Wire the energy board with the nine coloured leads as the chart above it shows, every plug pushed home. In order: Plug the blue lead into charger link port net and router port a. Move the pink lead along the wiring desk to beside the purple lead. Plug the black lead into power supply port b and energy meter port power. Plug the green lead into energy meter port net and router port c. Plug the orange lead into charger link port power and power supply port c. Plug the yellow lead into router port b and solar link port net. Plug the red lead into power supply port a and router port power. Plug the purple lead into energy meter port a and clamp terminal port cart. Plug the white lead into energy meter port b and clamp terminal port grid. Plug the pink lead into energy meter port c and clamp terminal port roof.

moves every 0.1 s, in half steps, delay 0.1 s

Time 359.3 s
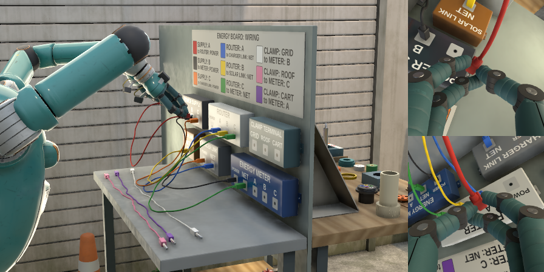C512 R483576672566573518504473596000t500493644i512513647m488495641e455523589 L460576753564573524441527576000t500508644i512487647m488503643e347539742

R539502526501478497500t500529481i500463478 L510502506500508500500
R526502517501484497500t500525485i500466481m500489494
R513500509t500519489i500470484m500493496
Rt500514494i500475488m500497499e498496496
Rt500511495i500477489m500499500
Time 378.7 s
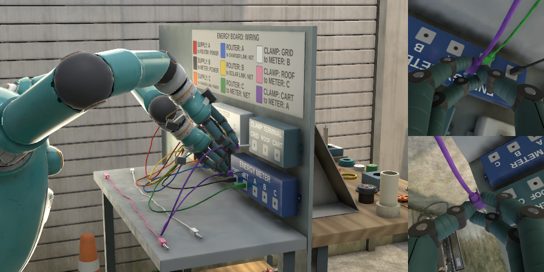C512 R511577565563574523496473596000t500492644i512513647m488498642e449533482 L509607622565573521445527579000t500509645i512487647m488503642e433541670

hold
hold
L504512494
L508524485
L511536477500498500500
L516540473500498500500
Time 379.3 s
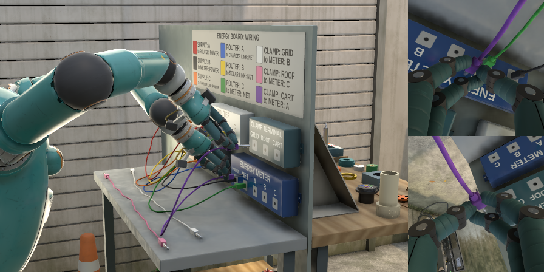C512 R511577566563574523496473596000t500492644i512513647m488498642e449533482 L510610621565573521444527579000t500509645i512487647m488503642e434543669

L517540476e514522464
L516534482500498500500e510520471
L515518490
L513508500
L511500504
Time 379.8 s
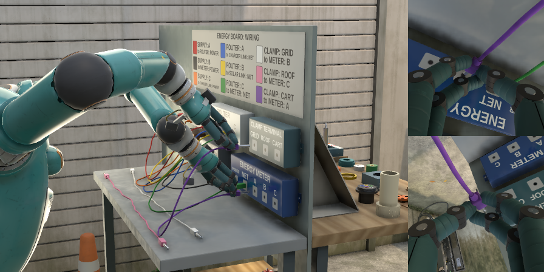C512 R511577565563574523496473596000t500492644i512513647m488498642e449533482 L515619615564573522443527577000t500509645i512487647m488503642e438550661

L511500504
L511500504
L508500503
L509498505
L511500504
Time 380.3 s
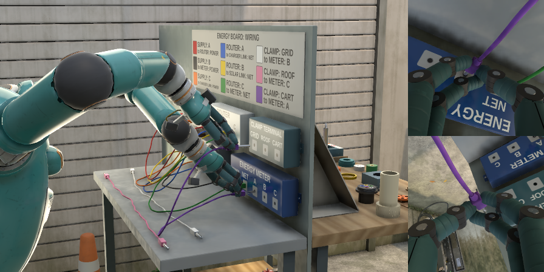C512 R511577566563574523496473596000t500492644i512513647m488498642e449533482 L517619616565573522443527578000t500509645i512487647m488503642e438551660

L512500503
L511500504
L506500504
Lt500485492i500521490m500504497
Lt500482490i500523488m500507496
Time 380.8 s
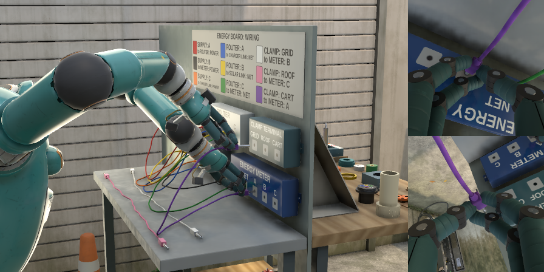C512 R511577565563574523496473596000t500492644i512513647m488498642e449533482 L520619617564573522443527578000t500509645i512488647m488503642e438552660

Lt500478487i500526486m500509494
L505500502t500474484i500530483m500513492
Rt500511496i500478489 L511500504500500500500t500471481i500533481m500515490
L514500507t500470480i500534480m500515490
L518500509i500535479m500515490
